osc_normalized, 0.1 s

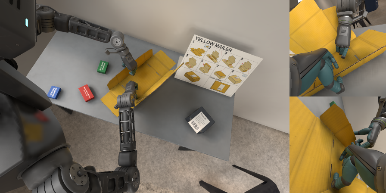R 491 -35 2, 49 -22 -84, 41 91 0, 29, tips 16 16 107, 16 78 107, 6 44 75, -10 40 66. L 525 82 44, 1 -6 -100, -13 99 -6, 20, tips 16 -15 107, 19 -57 108, 6 -44 74, -10 -40 66. Base. Camera 210 -273 913, 31 18 -93, 77 -62 14

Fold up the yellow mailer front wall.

[0.000, 0.000, 0.000, 0.000, 0.000, 0.000, 0.22, 0.000, 0.000, 0.000, 0.000, 0.000, 0.000, 0.000, 0.000, 0.000, 0.000, 0.000, 0.000, -0.002, 0.013, -0.001, 0.016, 0.002, -0.004, 0.63, 0.000, 0.000, 0.000, -0.001, 0.010, 0.000, 0.000, 0.000, 0.000, 0.000, 0.000, 0.000, 0.000, 0.000, 0.000]
